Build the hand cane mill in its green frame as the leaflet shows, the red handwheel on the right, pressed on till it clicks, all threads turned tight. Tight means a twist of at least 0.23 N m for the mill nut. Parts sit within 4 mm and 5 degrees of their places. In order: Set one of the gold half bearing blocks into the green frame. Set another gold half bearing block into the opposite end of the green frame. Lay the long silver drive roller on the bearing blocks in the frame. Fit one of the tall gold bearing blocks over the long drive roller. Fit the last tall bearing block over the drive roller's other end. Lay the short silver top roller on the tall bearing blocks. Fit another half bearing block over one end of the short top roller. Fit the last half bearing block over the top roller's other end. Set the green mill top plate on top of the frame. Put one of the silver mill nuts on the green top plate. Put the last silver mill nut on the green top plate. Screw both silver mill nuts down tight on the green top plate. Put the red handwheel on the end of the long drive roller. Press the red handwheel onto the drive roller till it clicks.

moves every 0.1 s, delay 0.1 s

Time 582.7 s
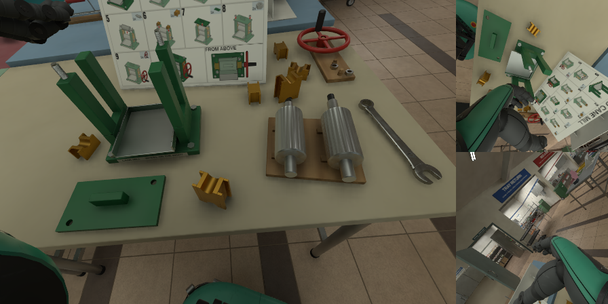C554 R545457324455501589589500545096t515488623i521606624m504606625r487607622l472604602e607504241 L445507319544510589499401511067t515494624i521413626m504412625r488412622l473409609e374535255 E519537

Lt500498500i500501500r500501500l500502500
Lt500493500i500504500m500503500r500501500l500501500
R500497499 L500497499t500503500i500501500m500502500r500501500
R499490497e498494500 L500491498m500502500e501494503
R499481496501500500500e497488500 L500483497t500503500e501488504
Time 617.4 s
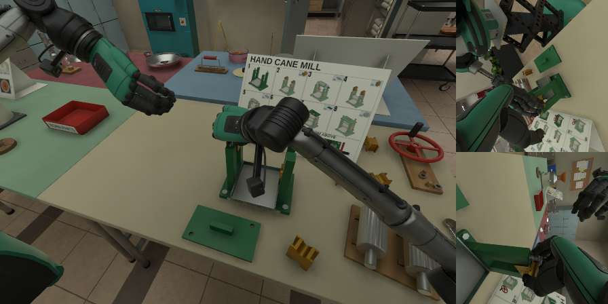C544 R502583347521571567405497533024t516529624i522567625m503568625r487563622l472566609e578577263 L461553351563558553467459585046t514483625i521423626m503423625r488422622l472420609e385544283 E519537

R500504499511501496500m501491497r501498499
R500504499512501496500
R500504499512500496500
R500504499512500496500
R500504500512500496500t501522493r500499500
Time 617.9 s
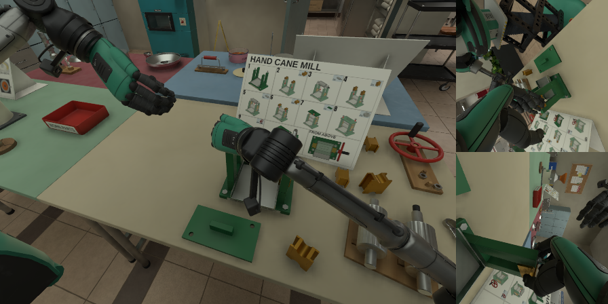C544 R502584347526555580405497532024t515529624i522567625m504569625r488561621l472566609e580582259 L461553351563558553467459585046t514483625i521423626m503423625r488422622l472420609e385544283 E519537

R500504500512501496500
R501505500511501496500
R501506501511501496500
R501510501511500497500t501521493i498487496r500501500
R501518501509500497500
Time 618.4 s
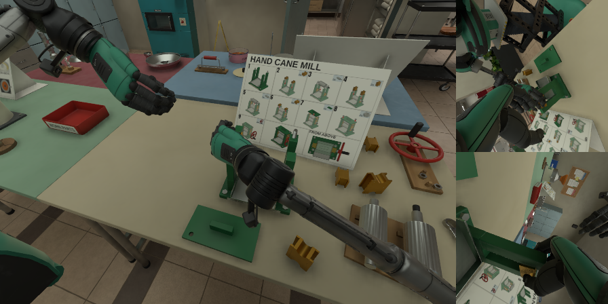C544 R502586347529537588405497533024t515529624i522567625m504569625r488560621l472566609e580586254 L461553351563558553467459585046t514483625i521423626m503423625r488422622l472420609e385544283 E519537

R501528501
R502536502t503520493m500492497r500499500
R502537502
R502532502
R502525503t502523492i500486496
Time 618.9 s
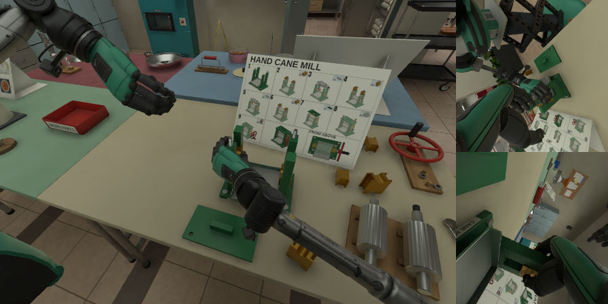C544 R502599347530529591405497532024t515529624i521567625m504568625r488561621l472566609e578593247 L461553351563558553466459585046t514483625i521423626m503423625r488422622l472420609e385544283 E519537

R502517503
Rt502524491i499485495m501491496r500501501
hold
hold
R502501503t501514496i500492498m500495498
